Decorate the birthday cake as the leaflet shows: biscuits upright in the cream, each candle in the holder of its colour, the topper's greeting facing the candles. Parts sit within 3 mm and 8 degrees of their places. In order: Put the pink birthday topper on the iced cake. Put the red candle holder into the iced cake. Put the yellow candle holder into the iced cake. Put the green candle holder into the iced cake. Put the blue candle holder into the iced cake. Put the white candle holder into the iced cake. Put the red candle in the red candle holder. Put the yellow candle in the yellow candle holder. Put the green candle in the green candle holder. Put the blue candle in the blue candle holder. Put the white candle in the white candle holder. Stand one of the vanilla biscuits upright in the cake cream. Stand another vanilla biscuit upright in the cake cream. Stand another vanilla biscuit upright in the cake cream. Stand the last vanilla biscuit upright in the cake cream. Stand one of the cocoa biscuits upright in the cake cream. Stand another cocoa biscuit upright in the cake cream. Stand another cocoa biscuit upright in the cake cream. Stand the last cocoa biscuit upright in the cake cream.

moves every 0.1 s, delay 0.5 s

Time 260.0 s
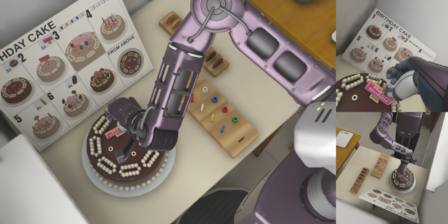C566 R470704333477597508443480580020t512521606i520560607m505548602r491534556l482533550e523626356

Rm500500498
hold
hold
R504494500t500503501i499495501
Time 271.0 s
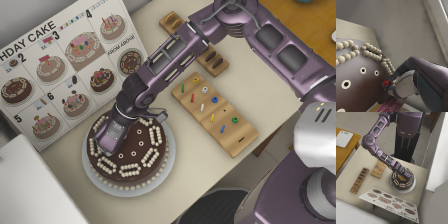C566 R464719323469595509456494410001t513530604i513550605m505538553r492535547l482535543e536649371

Rt500498500i500502500
Rt500496500i500504500
hold
Rt500497500i500502500
Rt500498500m500501503r500498502l500499503
Rm500499506r500499505
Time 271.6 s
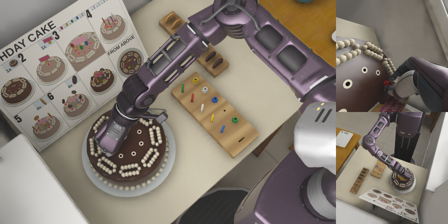C566 R464720323469595509456494410002t513529604i513550605m505538553r492535547l482535543e536649371

Rt500499500m500499504r500499504l500499505
Ri499501500m500499505
Rm500500504r500501503l501499503
Rm500499503
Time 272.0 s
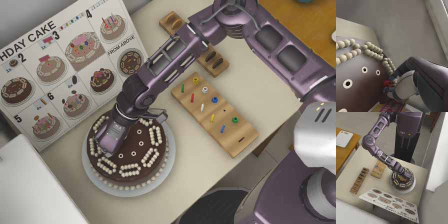C566 R464720323469595509456494410008t513525604i513554605m505538553r492535547l482535543e536649371

Rm500500502r500500503
R500498499t500498500i500501500l500500501
R500492499
R500485499
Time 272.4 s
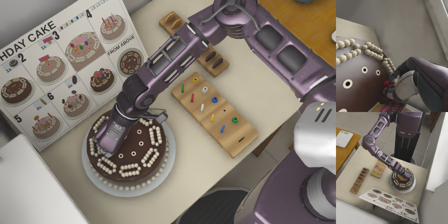C566 R464720323469595509456494410008t513524604i513554605m506537558r492534551l482533548e536649371

R500476499r500500501
R501470498e502479501
R502469499e504477502
R504472500
